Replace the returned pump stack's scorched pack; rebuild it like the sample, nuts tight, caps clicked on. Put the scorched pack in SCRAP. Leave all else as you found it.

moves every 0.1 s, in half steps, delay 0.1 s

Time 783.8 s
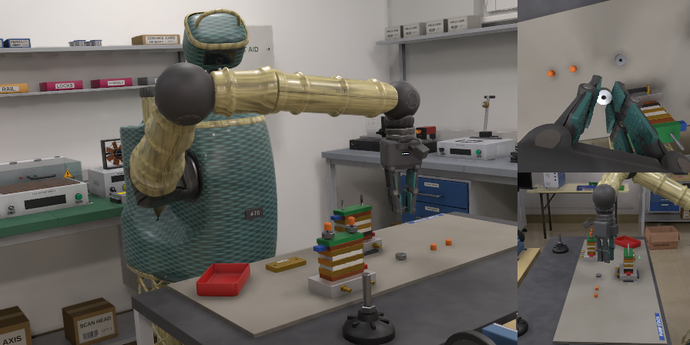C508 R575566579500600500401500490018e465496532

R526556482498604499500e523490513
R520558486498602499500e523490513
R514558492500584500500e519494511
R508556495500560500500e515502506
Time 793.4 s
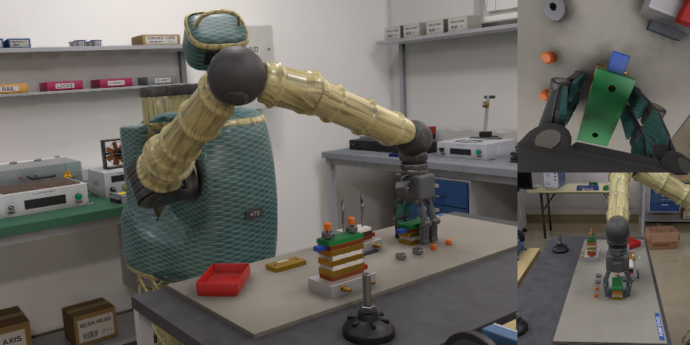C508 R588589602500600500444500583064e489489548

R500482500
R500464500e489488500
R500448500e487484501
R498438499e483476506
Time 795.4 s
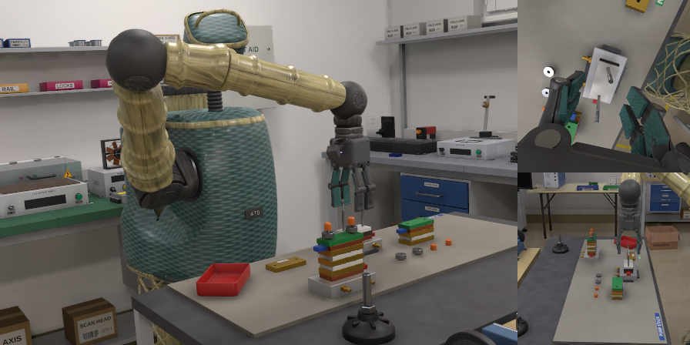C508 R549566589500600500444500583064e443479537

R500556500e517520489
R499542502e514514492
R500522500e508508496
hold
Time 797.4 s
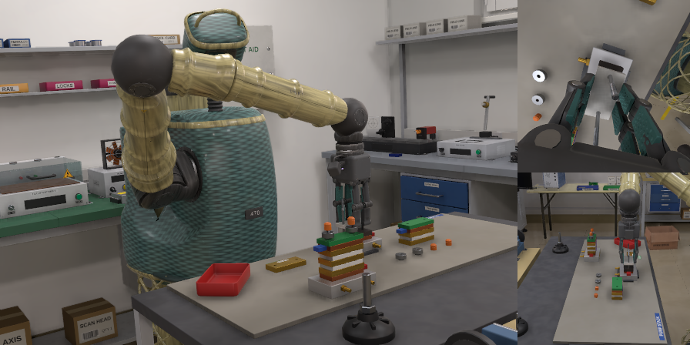C508 R549572589500600500444500583038e446482536

R500430500e482478513
R501428503e484476515
R507432509e494476517
R516440521e509474521
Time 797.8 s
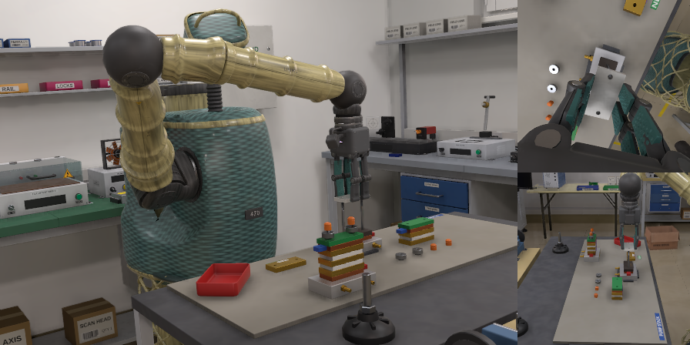C508 R549556589500600500444500583038e442478538

R536454546e543472529
R555474570e572472535
R566500580e590478540
R566520580e592488539
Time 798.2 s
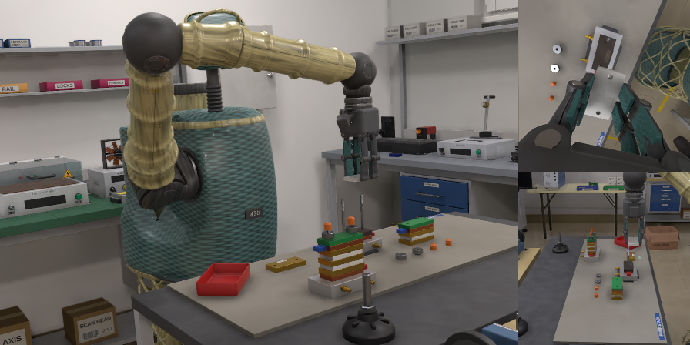C508 R558548600500600500444500583038e450472544

R558546573e591500532
R551566564e585510525
R541584549e577520518
R531596537e568528512
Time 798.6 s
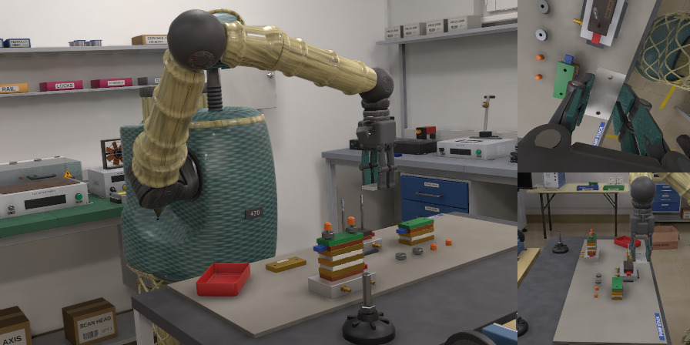C508 R570560615500600500444500583038e471471552

R518600526e558534504
R512598515e548536498
R506576507e533528497
R501552503e520518499
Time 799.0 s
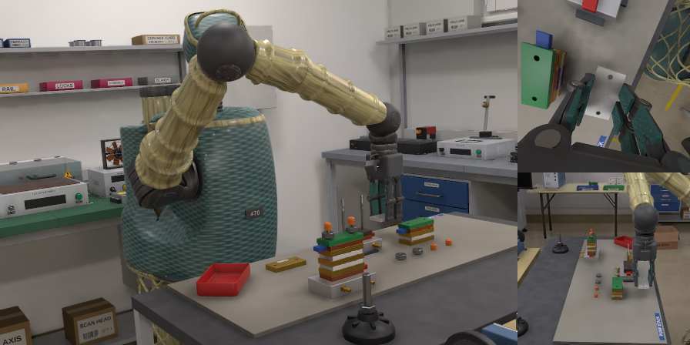C508 R574581620500600500444500583038e484477554

R497524501e509510499
R498508499
hold
R500498500
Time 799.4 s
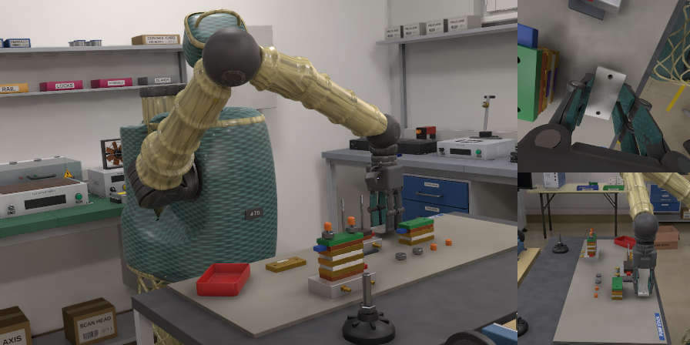C508 R574586621500600500444500583038e487480553

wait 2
R500506500
R500514500
R500516500
R500514500
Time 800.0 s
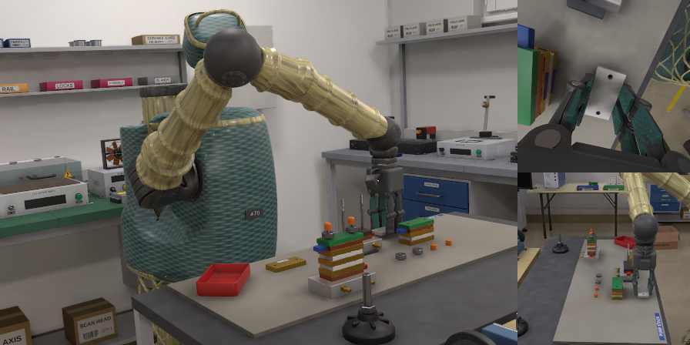C508 R574588620500600500444500583038e487480553

hold
R500502500
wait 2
R499500502500500500526
hold
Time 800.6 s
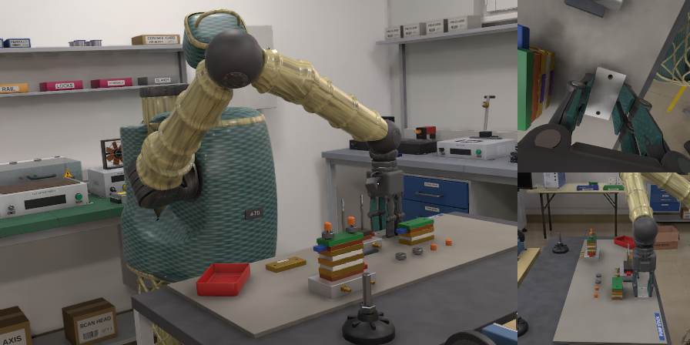C508 R574589620500600500444500583038e488481553

hold
hold
hold
hold
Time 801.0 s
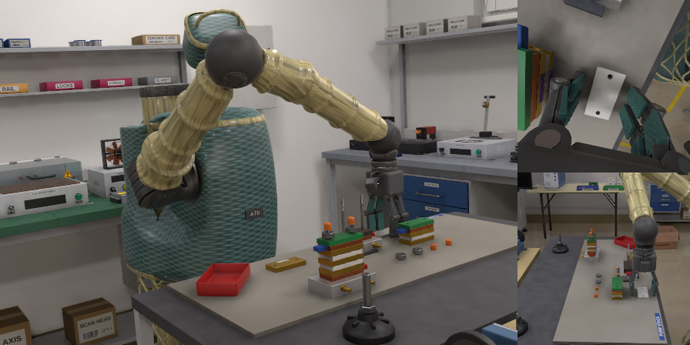C508 R574589621500600500444500583064e488481553

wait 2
R500482500
R499460497e485488499
R496432494e469480497
R490412488e456470499
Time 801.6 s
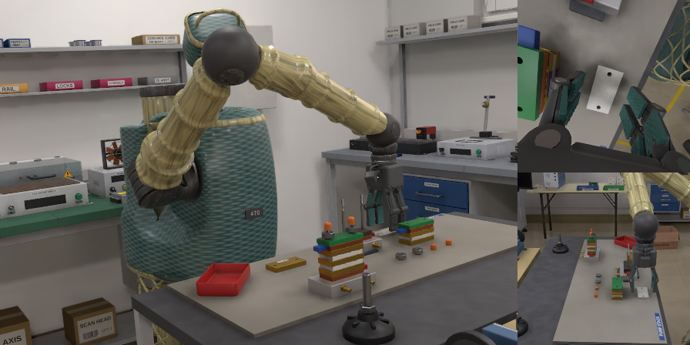C508 R574583620500600500444500583064e486479553

R481404476e443468494
R472406466e432472488
R460418453e424480480
R451428441e415486475
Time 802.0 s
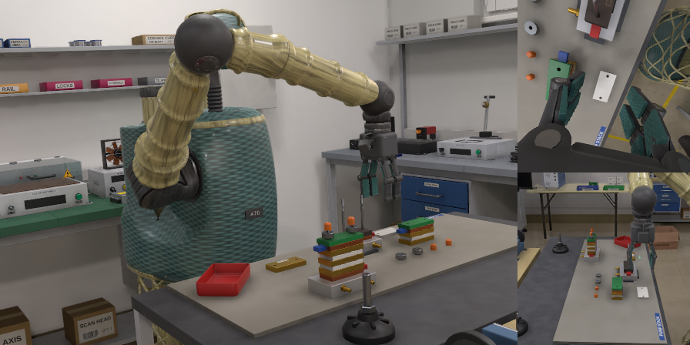C508 R569563614501600500444500583064e474473552

R444442432e411494469
R440458426e409504468
R439478424e412512467
R442496427e420518468
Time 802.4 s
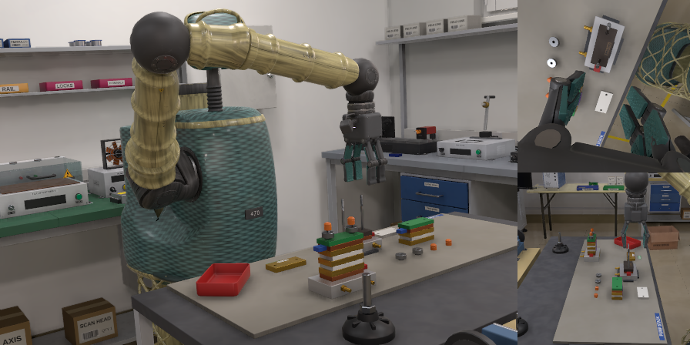C508 R557551599501600500444500583064e454472545

R458512446e447518476
R477522470e474516484
R492518488
hold
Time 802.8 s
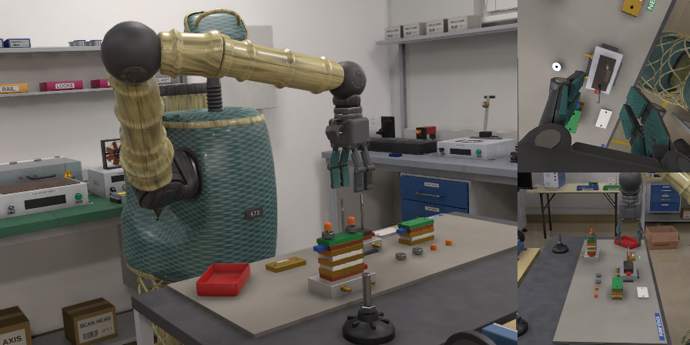C508 R549554589500600501444500583064e441476539

hold
hold
hold
hold
R500512500
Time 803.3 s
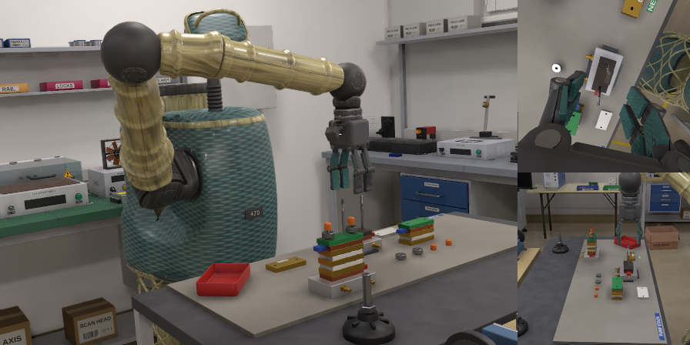C508 R548554589500600500444500583064e441476539

R502528501
R502546501
R500558500e515522488
R499564502e516526485
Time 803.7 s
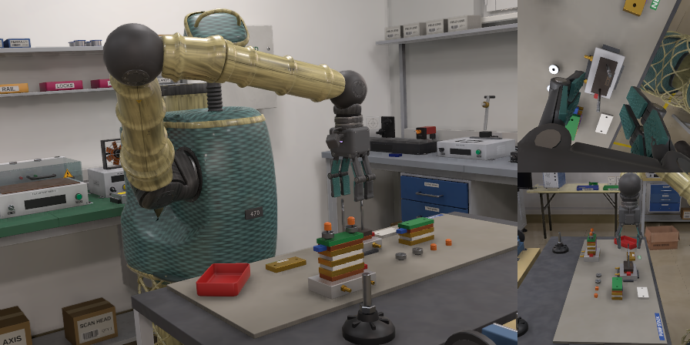C508 R549560589500600500444500583064e442477538

R500564500e518524487
R500560500e517520489
R499552502e516518491
R499540502e513514494
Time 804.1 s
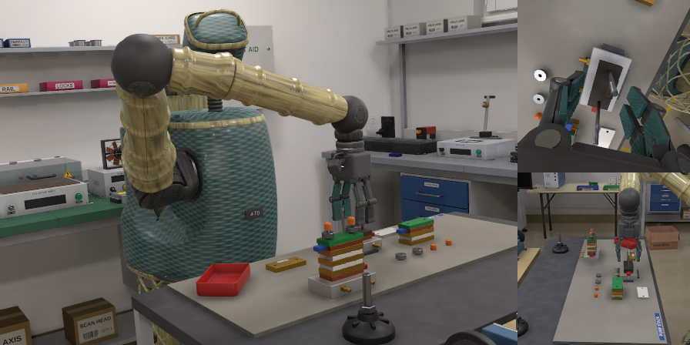C508 R549574589500600500444500583064e446482536

R500524500e508510496
R500510500
hold
hold
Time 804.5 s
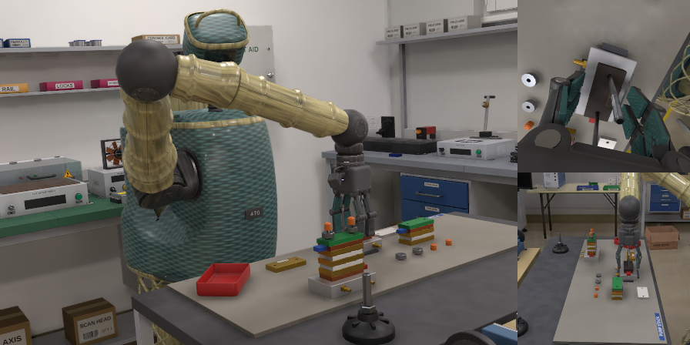C508 R549580589500600500444500583064e448485535

hold
R500500500500500500460
R500500500500500500460
R499500502500500500460
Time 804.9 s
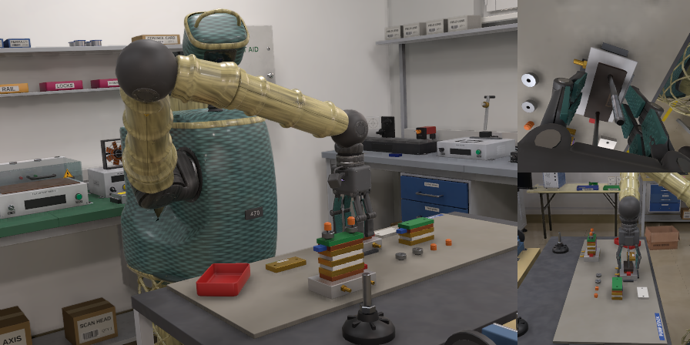C508 R549580589500600500444500583050e448485534

R499500502500500500460
hold
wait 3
R502482501
R502462501
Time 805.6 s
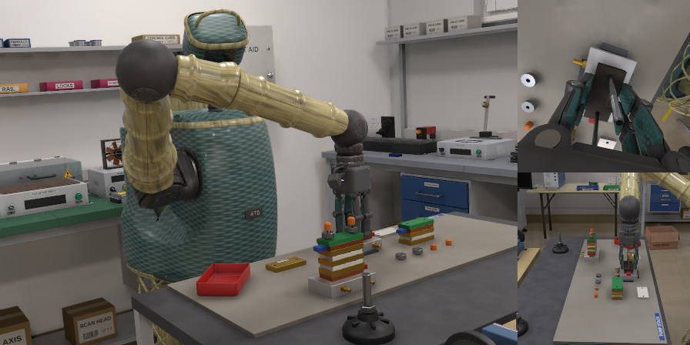C508 R549580589500600500444500583040e448485534

R500442500e485480512
R500428500e481478512
R500426500e481478512
R500428500e482478513
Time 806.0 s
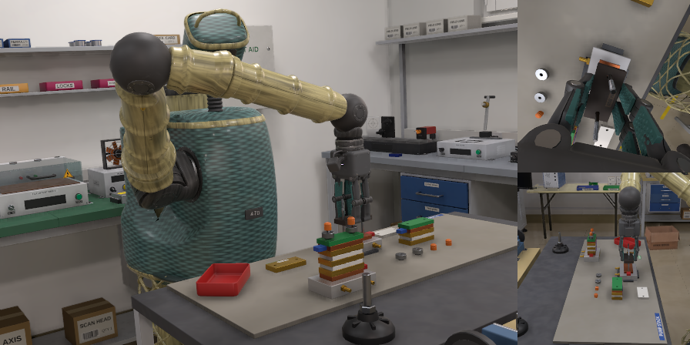C508 R549569589500600500444500583040e445480537

R500430500e482478513
R495436496500498500500e479484509
R471452481500490500500e456498499
R444470462500482500500e429514484
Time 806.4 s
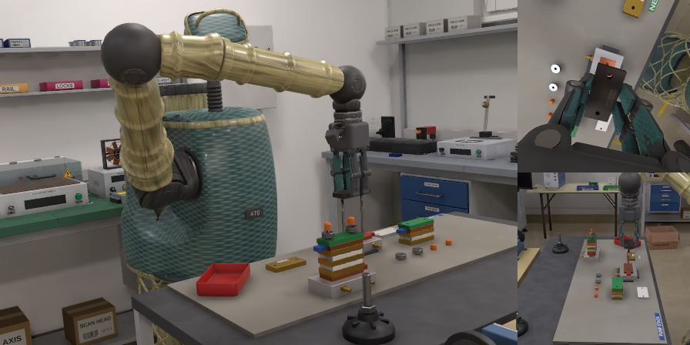C508 R548554588500600500443500582040e440476539

R423486448500476500500e409530475
R415498443500474500500e401540474
R413506442499472502500e398546477
R413510442499472502500e398550481
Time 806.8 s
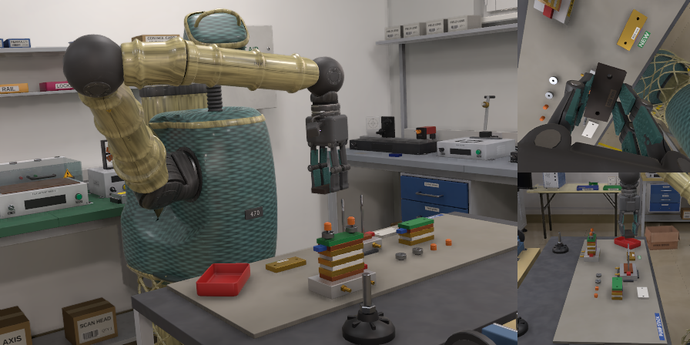C508 R533550578501600501430500572040e421482534

R413514442500474500500e397556485
R413518442500474500500e397560490
R413522442497472501500e400560495
R413524442497472501500e401562502
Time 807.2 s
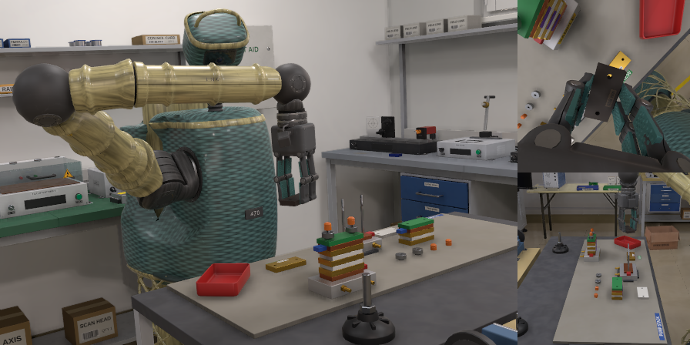C508 R514554565501600501417500556040e398494531

R415528443499474502500e402564506
R416532443499474502500e407568510
R418538444499472502500
R421544447500472500500
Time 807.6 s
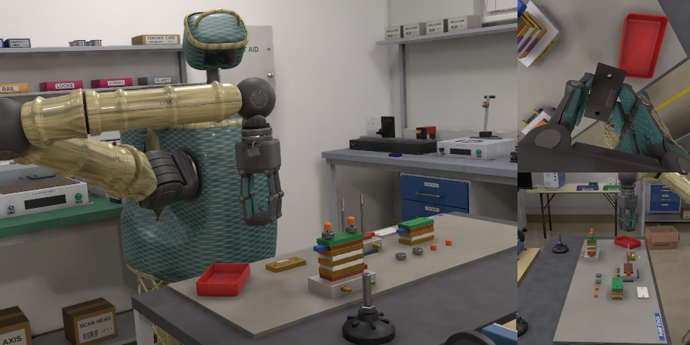C508 R495560552500600500408500538040e376509532

R428552452500476500500
R438558460499480502500
R460554475497488501500
R481542489
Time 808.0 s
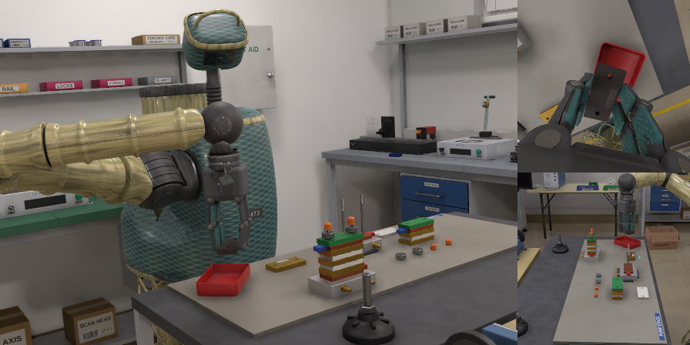C508 R479571542500600501402500520040e359524537

R495520496
hold
hold
R501498503
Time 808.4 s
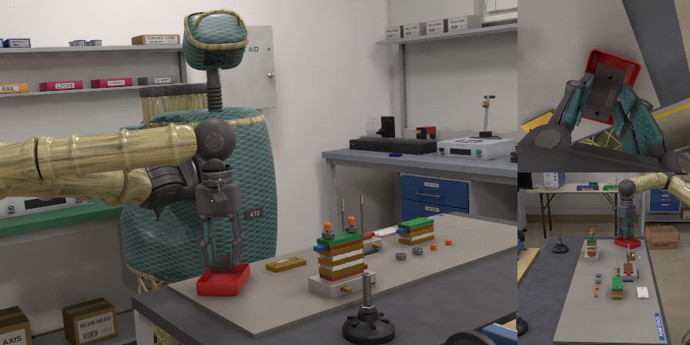C508 R476577540500600500402500519040e356527537

hold
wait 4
R499512504
R493526506500502500500
R494538504
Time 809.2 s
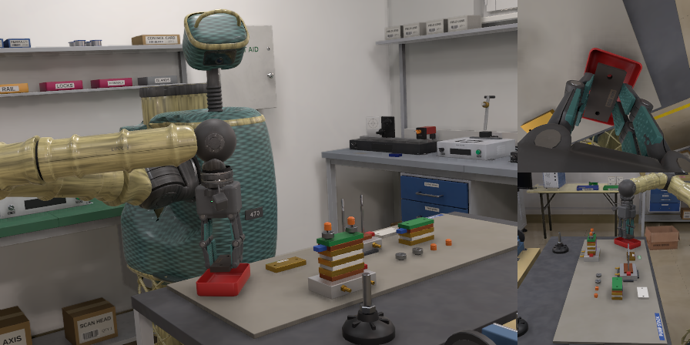C508 R476578540500600500402500519040e356527538

R497540501e499520497
R502532501
R502520501
R499506502
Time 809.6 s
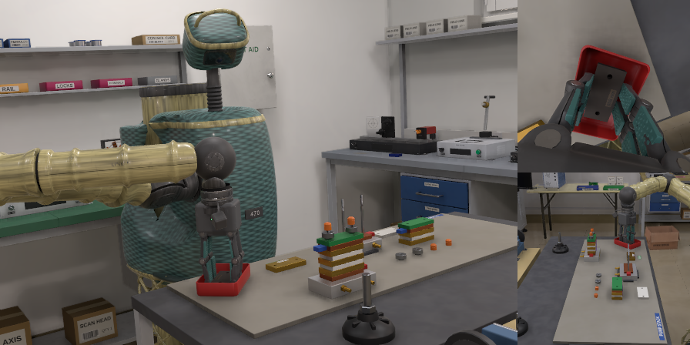C508 R475587540500600500402500520040e355531537

R499502502
hold
hold
R499504502500500500510
R499504502500500500506
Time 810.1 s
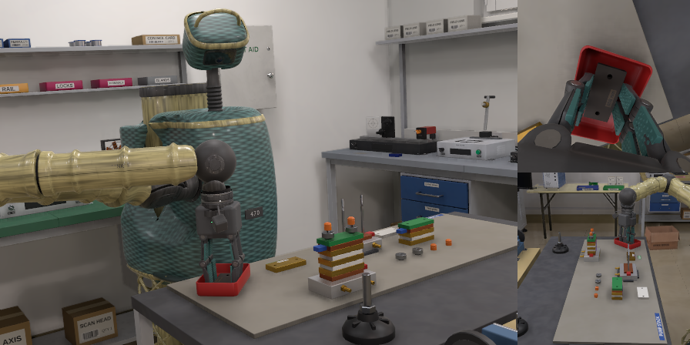C508 R475588540500600500402500520040e355531537

hold
hold
hold
hold
R499486502
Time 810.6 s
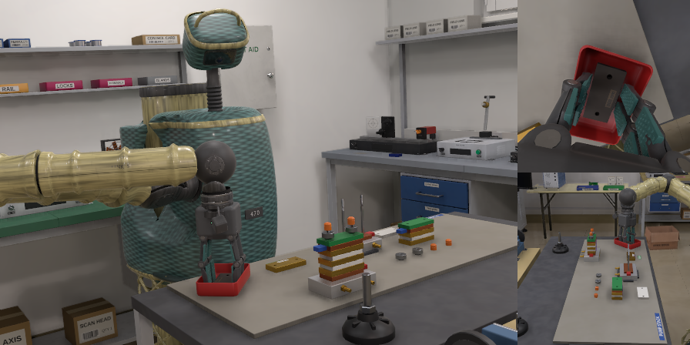C508 R475588541500600500402500520046e355531537

R501468503500502500500
R507452505500506500500
R515450510500514500500
R535458526500526500500
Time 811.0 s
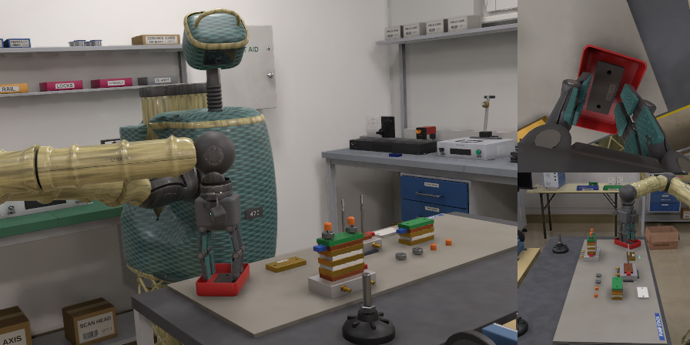C508 R476582541500600500402500522046e356529537

R556470544499538502500
R571484556499546502500e578448469
R576496560502550501500
R574506559503550499500
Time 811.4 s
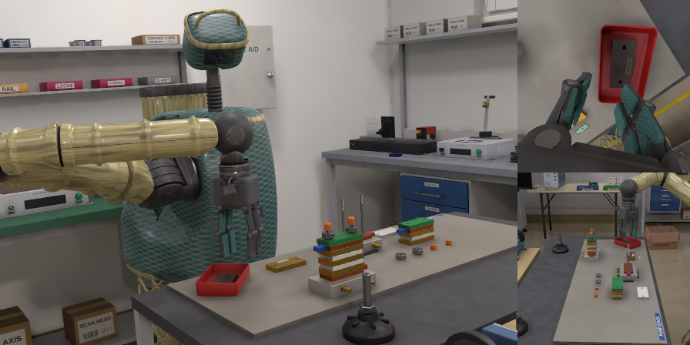C508 R487575549500600499412500547046e368519533

R574510559501548498500
R569518555500546500500e591460480
R559528548500540500500e584474482
R539532532501526498500
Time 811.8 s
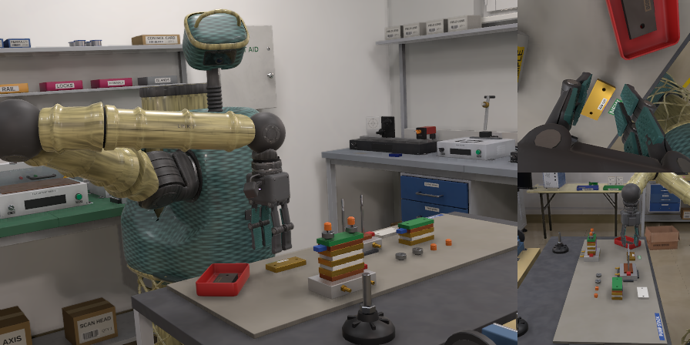C508 R502578562499600500435500576046e388507528

R521528518
R508518507503502499500
hold
hold
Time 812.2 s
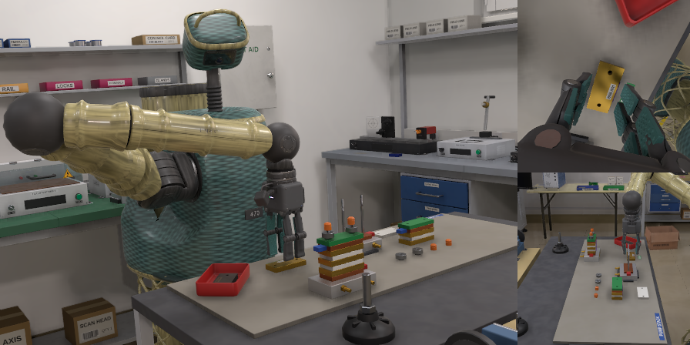C508 R508583567500600500444500583046e397506526

hold
hold
hold
R499510502498500499518
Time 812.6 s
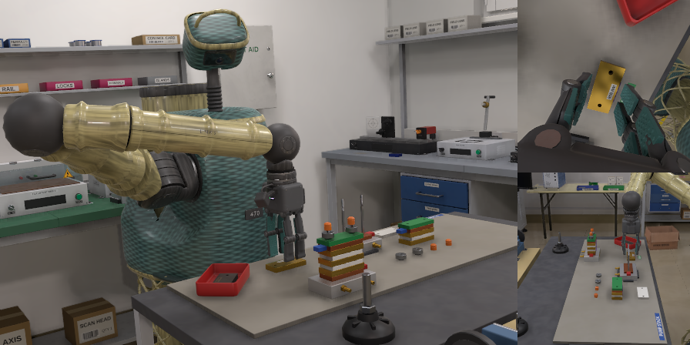C508 R508584567500600501444500583046e397506526

R497520503
R497524503500502500500
R499520502
R502512501
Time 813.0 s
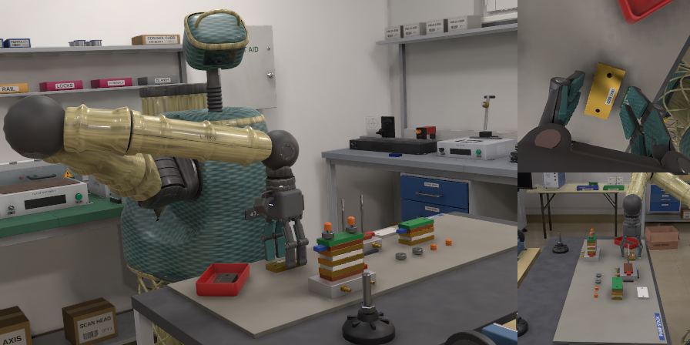C508 R508588567500600500445500583064e397507525

hold
hold
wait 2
R499498502500500500460
R499500502500500500460
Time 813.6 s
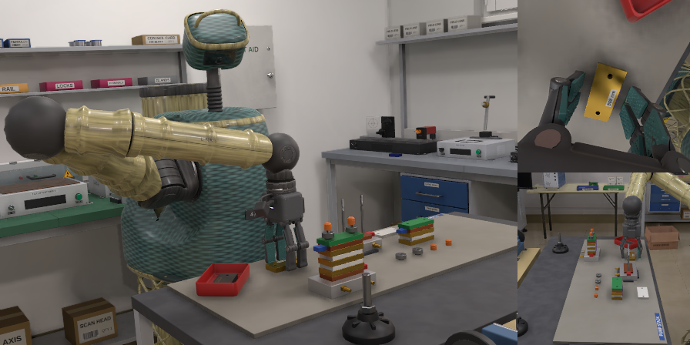C508 R508589567500600500445500583064e398507525

R500500500500500500460
R500500500500500500460
R500500500500500500490
R502500501500500500490
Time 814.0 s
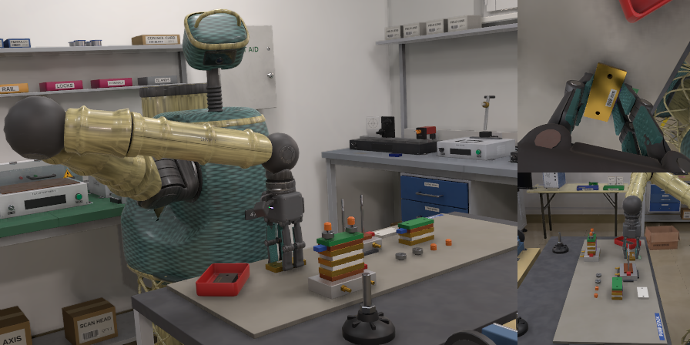C508 R508589567500600500445500583040e397507525

R502500501500500500490
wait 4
R500484500e497500501
R502464501e496492505
R505436504e496476511
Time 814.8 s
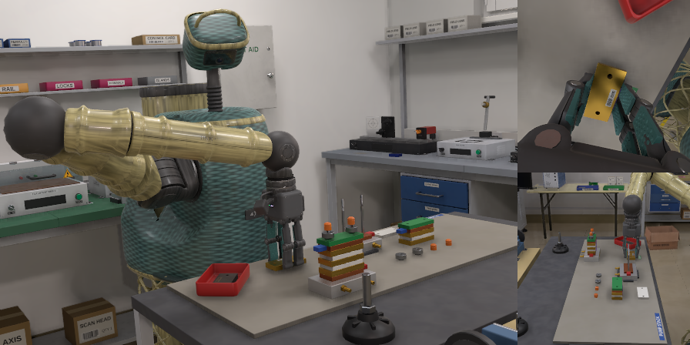C508 R508587567500600500445500583040e397507525

R510412508e498462516
R521402512e511454517
R532404518e526450516
R547412524e546448515
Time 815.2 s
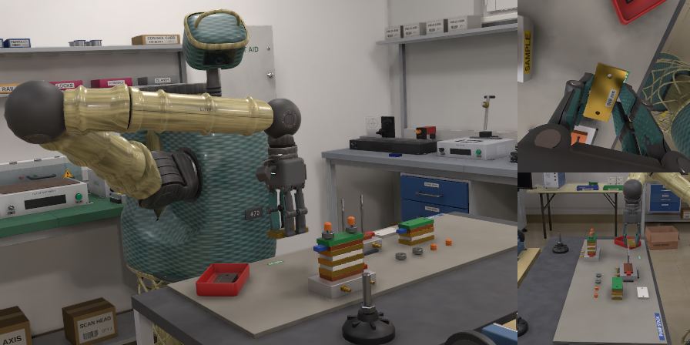C508 R511568569501600500445500583040e397500528

R557420530e561446514
R568434536500498500500e575448515
R576448541e585452517
R583464546500500500500e594458516
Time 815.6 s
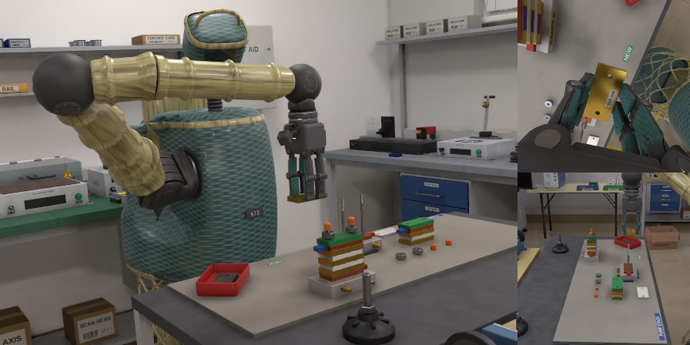C508 R524552576500600500444500583040e410488531

R587478547e598464517
R585496547e596474517
R576512541e589486514
R553522528
